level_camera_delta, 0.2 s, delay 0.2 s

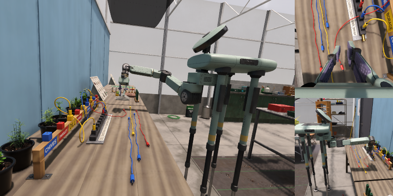R -200 185 1255, -2 88 -48, -100 0 4, 19. Base. Camera 1174, 1 16 99, 100 -8 0

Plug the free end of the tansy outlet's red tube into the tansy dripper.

R505534569542472505500 B500500500
